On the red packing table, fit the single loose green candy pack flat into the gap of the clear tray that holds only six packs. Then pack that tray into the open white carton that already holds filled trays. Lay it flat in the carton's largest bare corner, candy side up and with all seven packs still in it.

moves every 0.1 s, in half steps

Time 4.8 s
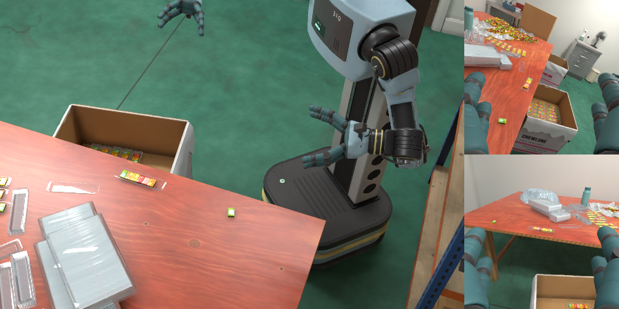C549 R464777631481507402402492519111t519434631i519566631m481566631r481434631e531731714 L551752487403512521515463592112t519566631i519434631m481434631r481566631e628802522

R502498500 L502500500
R502502500 L502502500
R502512500e500512500 L502512500e500512500
R502526500e500528500 L502526500e500528500
R502542500e500542500 L502542500e500544500
R502554500e500554500 L502554500e500552504
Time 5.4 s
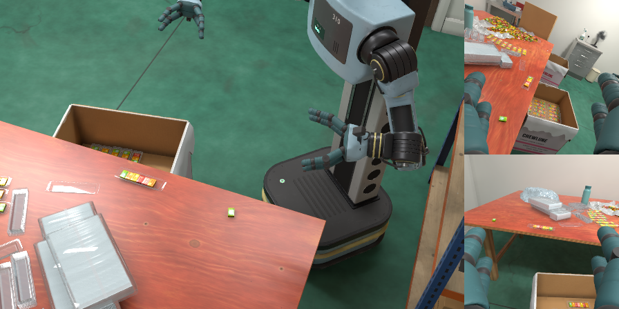C549 R464781631481507402402492519111t519434631i519566631m481566631r481434631e531735714 L551756487403512521515463592112t519566631i519434631m481434631r481566631e628805523

R502562500e498558500 L502564500e500556510
R502560500e498558500 L502560500e500554508
R502552500e498552500 L502554500e500552502
R502548500e500550500 L504550500e500550498
R502548500e500550500 L504550500e502552498
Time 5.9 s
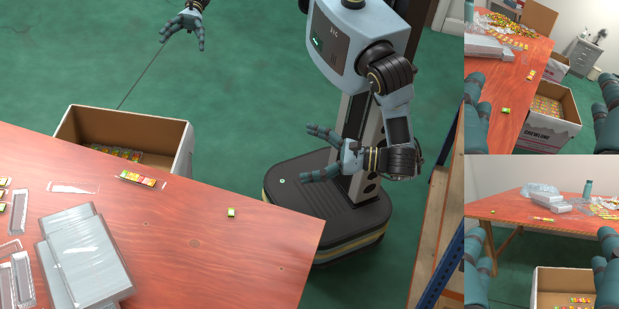C549 R463793631481507402402492519111t519434631i519566631m481566631r481434631e530747714 L551768487403512521515463592112t519566631i519434631m481434631r481566631e628817524

R502550500e500552500 L502552500e500552498
R502552500e500554500 L502552500e500552500
R502552500e500552500 L502552500e500552500
R502550500e500552500 L502550500e500552498
R502552500e500554500 L502552500e500554500
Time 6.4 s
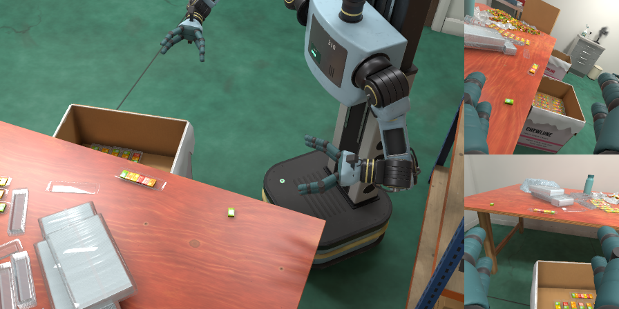C549 R463805631481507402402492519111t519434631i519566631m481566631r481434631e530758714 L551780487403512521515463592112t519566631i519434631m481434631r481566631e628828524

R502550500e500552500 L502552500e500554498
R502552500e500554500 L502554500e500554500
R502548500e502552500 L502550500e500552496
R502540498e504548500 L502540500e498550490
R502526498e504532500 L502526500e498536490
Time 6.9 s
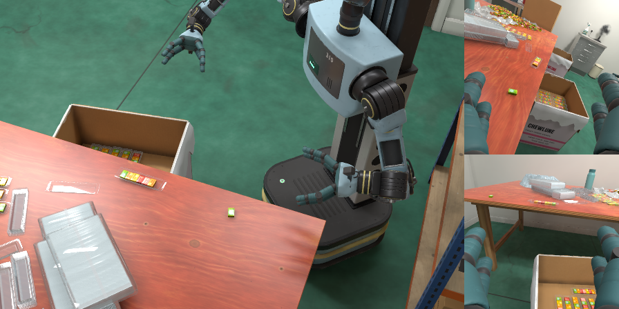C549 R463815631481507402402492518111t519434631i519566631m481566631r481434631e531769714 L551790487403512521515463592112t519566631i519434631m481434631r481566631e628839523

R502512500
hold
hold
hold
hold
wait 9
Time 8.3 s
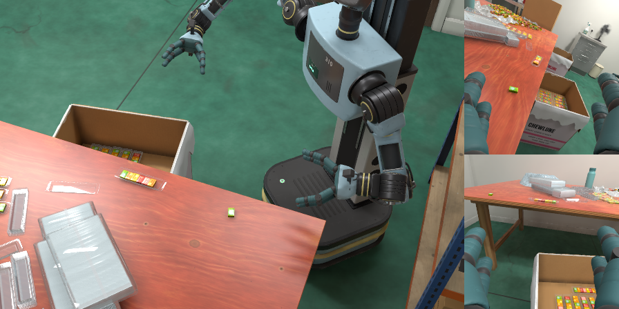C549 R463817631481507402402492519111t519434631i519566631m481566631r481434631e531771714 L551792487403512521515463592112t519566631i519434631m481434631r481566631e628841522

L490504500496500494500t500489500i500511500m500511500r500489500
L476508499493502486500t500488500i500512500m500512500r500488500
L458512500485502475500t500489500i500511500m500511500r500489500
L444518500481502465500t500489500i500511500m500511500r500489500
L434520501478502461500t500489499i500511500m500511500r500489500
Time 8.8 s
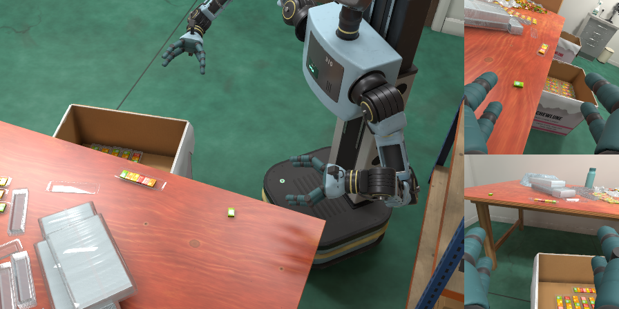C549 R464817631481507402402492519111t519434631i519566631m481566631r481434631e531771714 L544795487406528521511468594086t519550631i519448631m481448631r481552631e629838515

L430522501476502459500t500489495i500511497m500511497r500489497
L428522501476502459500t500488488i500511491m500511491r500489491
L430522501476502457500t500484483i500514485m500514485r500486485
L430522501476502457500t500487485i500515483m500515483r500485483
L432522503474502459500t500495495i500509494m500509494r500491494
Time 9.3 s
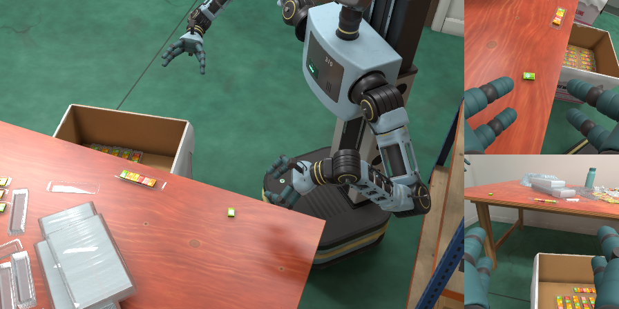C549 R463817631481507402402492519111t519434631i519566631m481566631r481434631e531771714 L528800488421559516506482598045t519529614i519468617m481468617r481532617e628821493

L436522503474502459500t500494498i500513495m500513495r500487495
L440520501476500459500t500499499i500501499m500501499r500499499e457368426
L448522496476500459500t500491495i500511494m500511494r500489494e434400447
L450526494478500463500t500501498i500498496m500498496r500502496
L438544497483500473500t500496498i500506496m500506496r500494496
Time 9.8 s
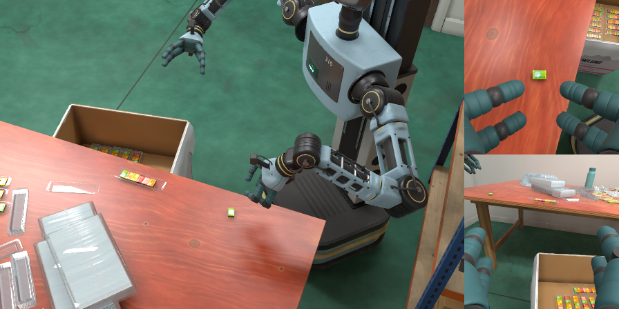C549 R463817631481507402402492519111t519434631i519566631m481566631r481434631e531771714 L516806487442582505505497600032t519524611i519476612m481476612r481524612e616799479

L424564503t500504501i500496499m500496499r500504499
L428572505
L444564506
L470542505
hold
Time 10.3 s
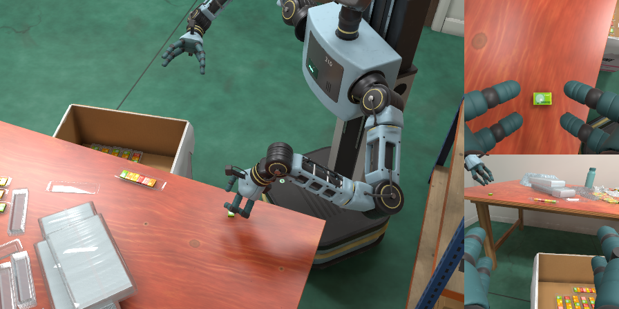C549 R463817631481507402402492519111t519434631i519566631m481566631r481434631e531771714 L504819487446584503505500600038t519527612i519474612m481474612r481526612e603805481

Li500499500m500499500r500501500
L500502500
L500500500
hold
L498506502
L490520502
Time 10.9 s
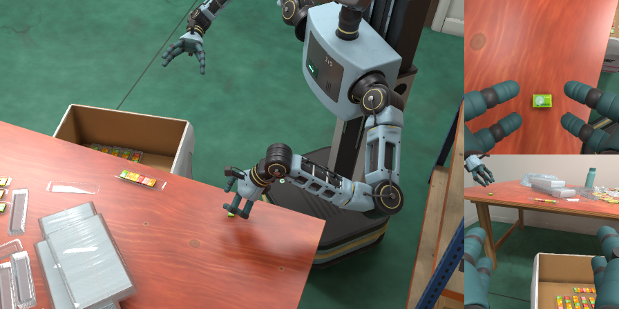C549 R463817631481507402402492519111t519434631i519566631m481566631r481434631e531771714 L503819488445584502504500600038t519527612i519473612m481473612r481527612e602805481

L484536501
L480546501500498500500
L484546501
L490540502
L496530502
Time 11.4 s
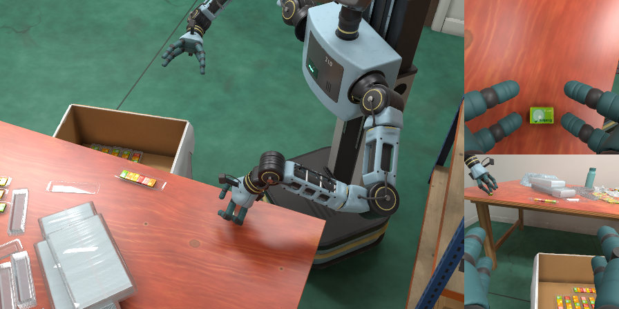C549 R463817631481507402402492519111t519434631i519566631m481566631r481434631e531771714 L499828488446584502504500600038t519527612i519473612m481473612r481527612e601809483

L500520500
L502512500
hold
hold
hold
L504500500t500498498i500503498m500503498r500497498
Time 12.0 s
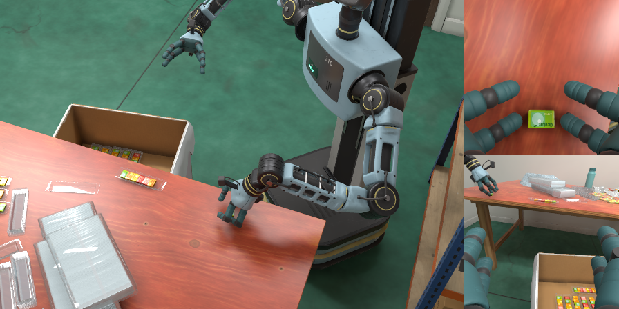C549 R464817631481507402402492519111t519434631i519566631m481566631r481434631e531771714 L499830488446584502504500600038t519527612i519473612m481473611r481527611e601809483

L506492498
Lt500498498m500503498r500497498
Lt500497499i500503499m500504499r500496499
Lt500497499i500503499m500504499r500496499
Lt500496499i500504499m500505500r500495500
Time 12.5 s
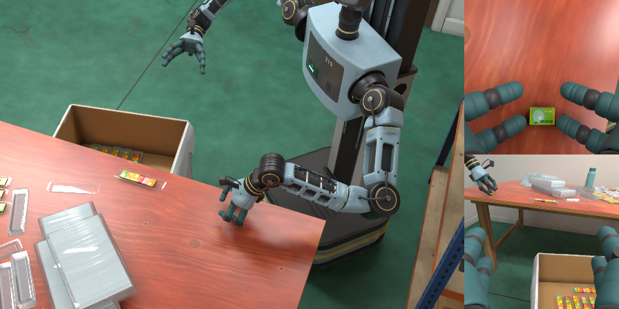C549 R463817631481507402402492518111t519434631i519566631m481566631r481434631e531771714 L500829488446584502504500600030t519523609i519477610m481478609r481522609e602809483

Lt500494500i500506500m500505500r500495500
Lt500495500i500505500m500505500r500495500
Lt500495500i500505500m500505500r500495500
Lt500495500i500505500m500505500r500495500
Lt500495500i500505500m500503500r500497500
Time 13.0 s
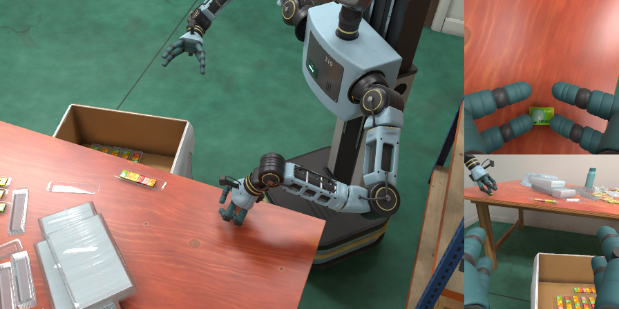C549 R464817631481507402402492519111t519434631i519566631m481566631r481434631e531771714 L500829488446584502504500600015t519515609i519484609m481484609r481516609e602809483

Lt500495500i500505500m500499500r500501500
Lt500495500i500505500
Lt500495500i500505500
Lt500495500i500505500
Lt500495500i500505500
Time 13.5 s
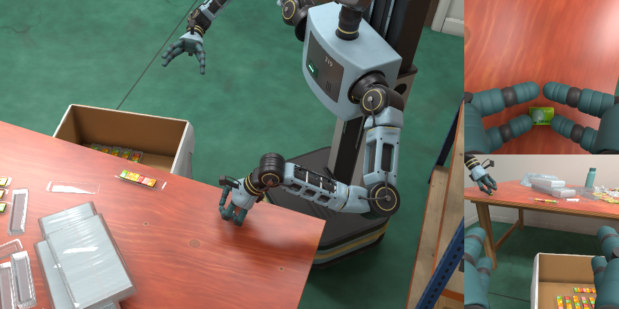C549 R463817631481507402402492519111t519434631i519566631m481566631r481434631e531771714 L500829488446584502504500600000t519508609i519491609m481483609r481517609e601809483

Lt500496500i500505500
Lt500499499i500502499m500503499r500497499
L502488500t500499499i500502498m500504499r500496499
L502468500t500499498i500502497
L486452509500504500500i500502498m500504499
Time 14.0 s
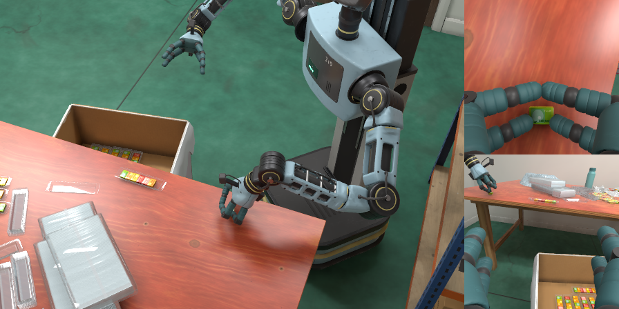C549 R463817631481507402402492519111t519434631i519566631m481566631r481434631e531771714 L500826488446584502504500600000t519506609i519493609m481484609r481516609e601809483

L455448522500508500500
L426458537500514500500
L406474546500518500500r500496498
R502500500 L396484552500520502500
L394492554500520502500
